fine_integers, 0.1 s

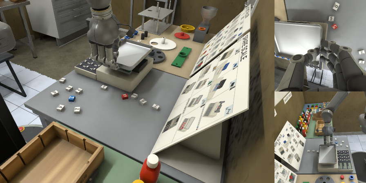R 483 310 124, -1 24 -97, 8 -97 -24, 0, tips 0 -12 175, 30 10 177, 0 9 178, -30 9 177. Camera 847 -178 470, -35 69 -63, 86 50 7
48290,31006,12369,-28995,-1124,-16,0,0,-1163,17541,3034,973,17746,0,935,17776,-3034,895,17745

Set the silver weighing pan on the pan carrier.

48308,31048,12326,-28941,-1137,-92,0,0,-816,17342,3034,825,17646,0,786,17677,-3034,745,17645
